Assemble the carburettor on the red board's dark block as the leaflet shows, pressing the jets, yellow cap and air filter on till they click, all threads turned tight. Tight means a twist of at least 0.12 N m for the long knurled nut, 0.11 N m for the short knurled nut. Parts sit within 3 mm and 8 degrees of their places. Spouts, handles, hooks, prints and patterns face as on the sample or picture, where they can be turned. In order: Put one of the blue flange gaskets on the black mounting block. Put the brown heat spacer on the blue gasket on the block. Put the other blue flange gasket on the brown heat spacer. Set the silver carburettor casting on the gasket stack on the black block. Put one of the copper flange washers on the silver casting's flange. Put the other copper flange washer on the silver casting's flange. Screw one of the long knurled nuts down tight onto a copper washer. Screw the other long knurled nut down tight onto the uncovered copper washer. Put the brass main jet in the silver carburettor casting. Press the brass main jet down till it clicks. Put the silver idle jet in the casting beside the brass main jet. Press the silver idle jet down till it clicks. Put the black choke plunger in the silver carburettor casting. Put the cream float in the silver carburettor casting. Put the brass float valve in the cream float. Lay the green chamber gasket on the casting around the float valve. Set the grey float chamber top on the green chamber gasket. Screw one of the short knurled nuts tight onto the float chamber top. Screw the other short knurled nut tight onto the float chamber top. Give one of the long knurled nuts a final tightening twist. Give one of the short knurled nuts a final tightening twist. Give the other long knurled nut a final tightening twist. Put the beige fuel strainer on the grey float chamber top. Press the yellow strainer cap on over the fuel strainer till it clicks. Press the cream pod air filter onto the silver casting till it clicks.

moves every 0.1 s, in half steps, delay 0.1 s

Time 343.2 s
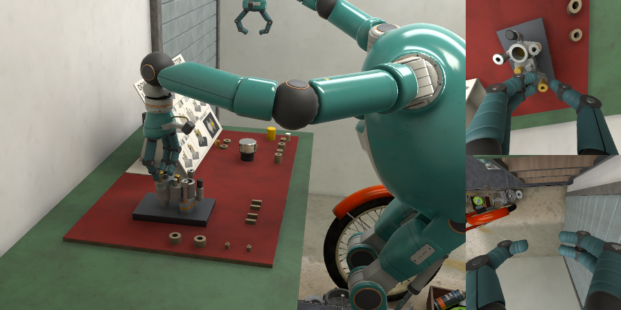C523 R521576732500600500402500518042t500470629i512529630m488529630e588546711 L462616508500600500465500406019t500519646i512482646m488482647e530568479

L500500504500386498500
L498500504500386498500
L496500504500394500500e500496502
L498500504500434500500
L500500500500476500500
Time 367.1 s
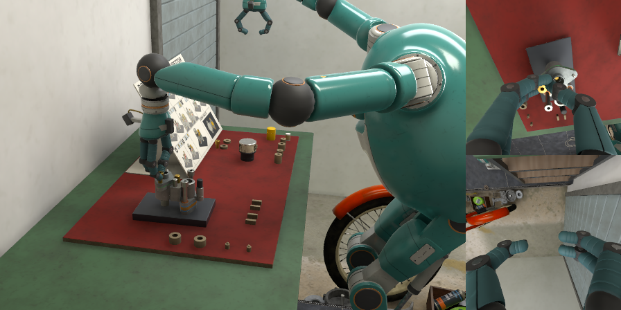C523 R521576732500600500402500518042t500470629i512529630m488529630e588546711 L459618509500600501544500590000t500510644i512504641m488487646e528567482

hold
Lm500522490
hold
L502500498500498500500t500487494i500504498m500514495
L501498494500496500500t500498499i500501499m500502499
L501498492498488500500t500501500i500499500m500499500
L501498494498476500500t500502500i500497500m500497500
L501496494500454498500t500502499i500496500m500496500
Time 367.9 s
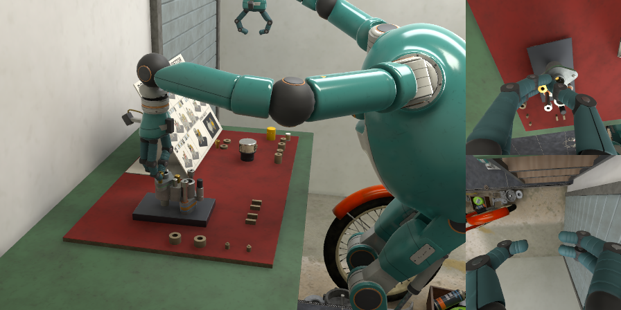C523 R521576732500600500402500518042t500470629i512529630m488529630e588546711 L459617509499600500540500592000t500513645i512504641m488487646e528567482

L501496494500420498500t500504499i500490502m500494500
L500496496500394500500t500505499i500485503m500497500
L502496496500386500500t500505500i500485504m500499500
L502498496500384500500t500503500i500488503
L502502496500384500500t500500501i500492503
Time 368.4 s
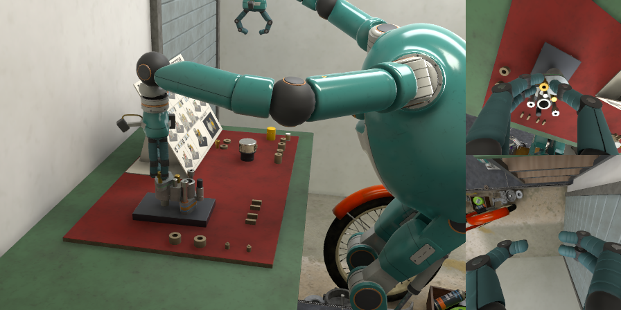C523 R521576732500600500402500518042t500470629i512529630m488529630e588546711 L459616507500600500465500594016t500519645i512490644m488482646e529567481

L504502498500384500500
L504500498502384500500
L504500500502384500500
L504504500500384498500i500499500
L504506502500402498500
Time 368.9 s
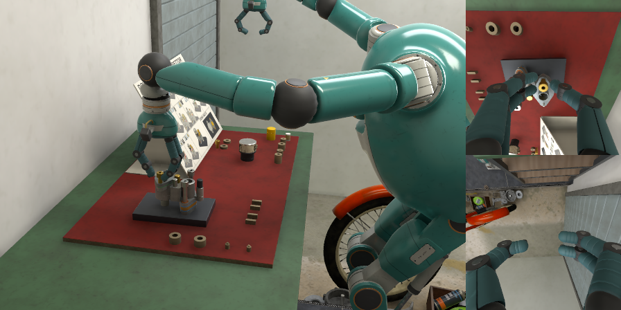C523 R521576732500600500402500518042t500470629i512529630m488529630e588546711 L460617507499600500401499513019t500519646i512483647m488482646e529567480

L502504502500448500500
L500500500500484500500
hold
L500500500
hold
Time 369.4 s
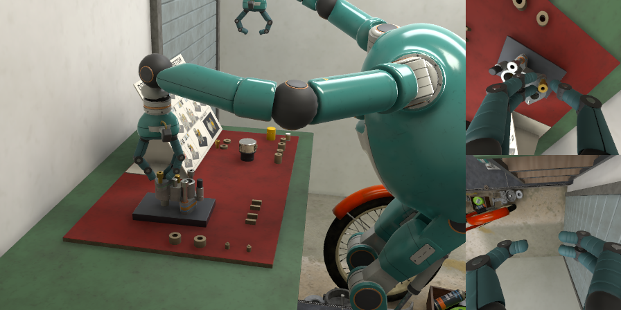C523 R521576732500600500402500518042t500470629i512529630m488529630e588546711 L461617507500600500405500468020t500519646i512482647m488482646e530568480

hold
Lt500495500i500505500m500504500
hold
L500502500t500495500i500505500m500504500
Lt500495500i500505500m500504500
Lt500495500i500505500m500504500
Lt500500499i500505500m500499500
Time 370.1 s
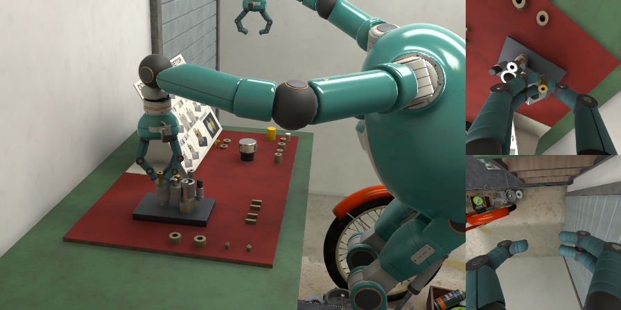C523 R521576732500600500402500518042t500470629i512529630m488529630e588546711 L461617507500600500405500468010t500514646i512487647m488486646e530568480

Li500506500m500499500
Li500506500
Lt500490497i500505497m500507498
Lt500483494i500509495m500513496
Lt500486495i500506496m500511496
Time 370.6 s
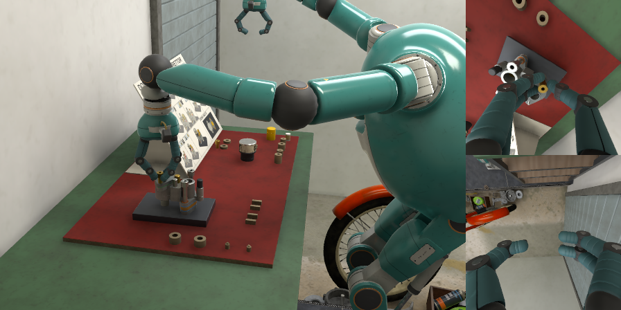C523 R521576732500600500402500518042t500470629i512529630m488529630e588546711 L461618507500600500405500468006t500514645i512495647m488486646e530568480

Lt500485493i500505497m500512495
Lt500484492i500505497m500515494
Lt500481491i500506497m500517493
Lt500479489i500507496m500519492
L502500502500504500500t500476486i500509495m500522490
L502500502500514500500
L502498502500526500500t500476486
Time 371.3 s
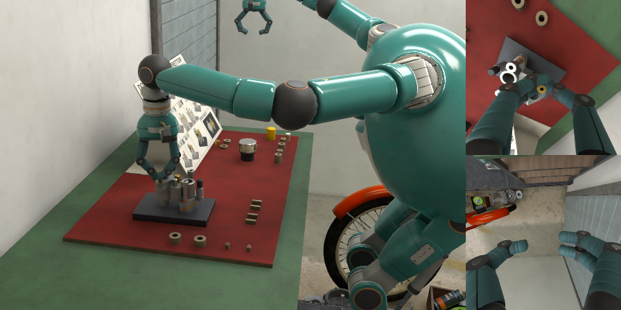C523 R521576732500600500402500518042t500470629i512529630m488529630e588546711 L460618506500600500405500469000t500510645i512503641m488487646e530568480

L502498502500536500500
L502500502500542500500m500523489
L502498502500544500500
L502498502500544500500
L502500502500544500500
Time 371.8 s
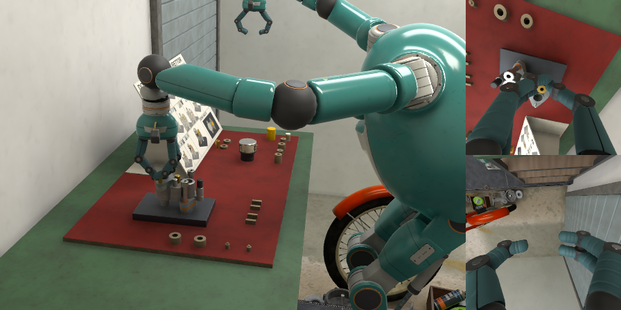C523 R521576732500600500402500518042t500470629i512529630m488529630e588546711 L460618507500600500400500500000t500510644i512504641m488487646e529568480

L502498500500544500500
L504498500500544500500
L504498500498544500500
L504498500498542500500
L504498500500544500500
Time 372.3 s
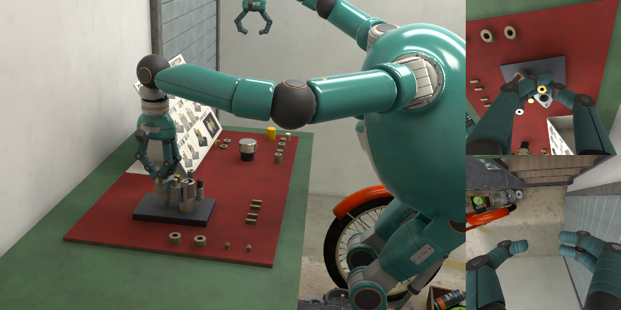C523 R520576732500600500402500518042t500470629i512529630m488529630e588546711 L459618507500600500408500539000t500510644i512504641m488487646e529568481

L504498500500544500500
L504498500500544500500
L504498500500544500500
L504498498500542500500
L504498498498542500500
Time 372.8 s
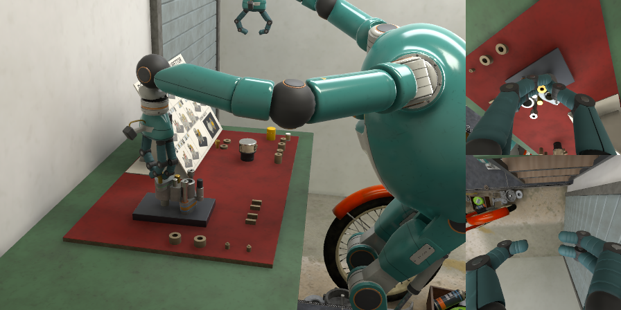C523 R520576732500600500402500518042t500470629i512529630m488529630e588546711 L459618507499600500431499572000t500510644i512504641m488487646e529568481

L504498498498544500500
L504498498500544500500
L504498498500542500500
L504498496500544500500
L504498496500544500500
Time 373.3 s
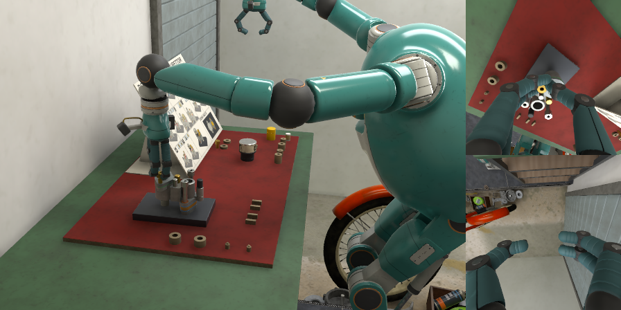C523 R520576732500600500402500518042t500470629i512529630m488529630e588546711 L459618508499600500464500593000t500510644i512504641m488487646e529568481

L504498496498542500500
L504498496498542500500
L504498496500544500500
L504498496500544500500
L503498494500542500500
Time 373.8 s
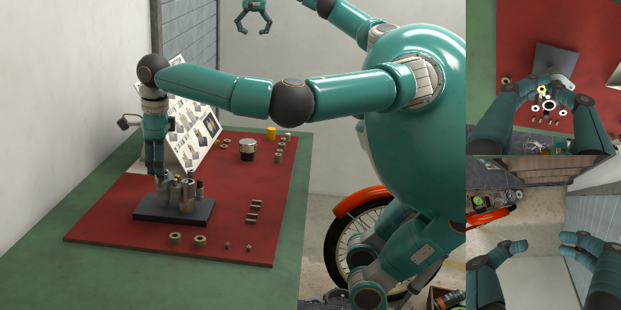C523 R521576732500600500402500518042t500470629i512529630m488529630e588546711 L459618509499600500504500600000t500510644i512504641m488487646e528567482

L503498494498542500500
L501498494498542500500
L501498494500536500500
L501498494500520500500
hold
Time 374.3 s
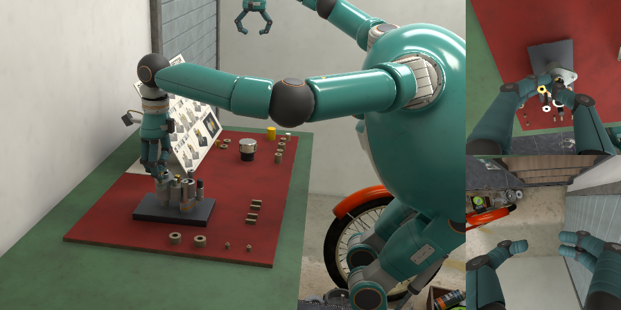C523 R521576732500600500402500518042t500470629i512529630m488529630e588546711 L459618509500600500540500592000t500510644i512504641m488487646e528567482

hold
L500500500
hold
hold
hold
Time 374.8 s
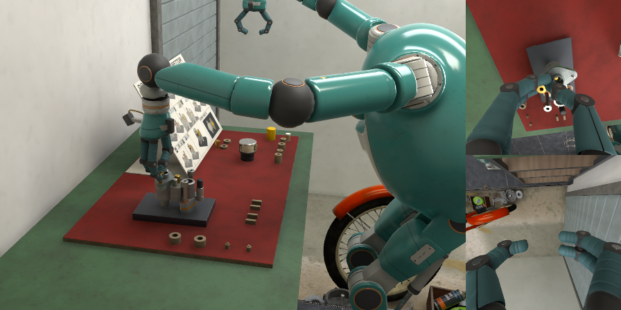C523 R521576732500600500402500518042t500470629i512529630m488529630e588546711 L459618509500600500542500591000t500509644i512504641m488487646e528567482

L500500500
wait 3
L500498496500498500500t500481491i500506497m500519492
L501498492500494500500t500493497i500502499m500508497
L501498492500482500500t500501500i500499500m500499500
L501496492500464500500t500502499i500497500m500498500
L501496492500430498500t500503499i500496500m500497500
L499496492502400498500t500503499i500495500m500496500
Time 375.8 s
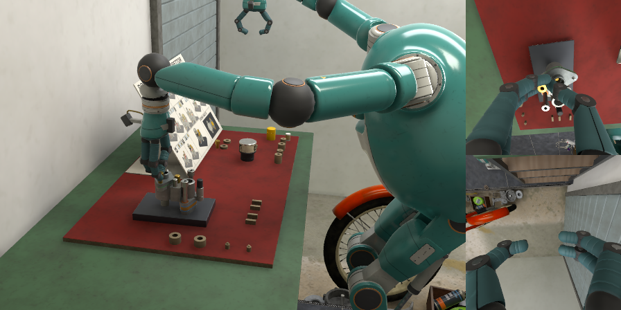C523 R521576732500600500402500518042t500470629i512529630m488529630e588546711 L459617509499600500529500596001t500513645i512503641m488485647e528567482

L499496494500386500500t500504499i500486503m500496500
L501498494500384500500t500504500i500485504m500498500
L504500496500384500500t500504500i500486504
L504500498500384500500t500501501i500491503
L504500500500384500500
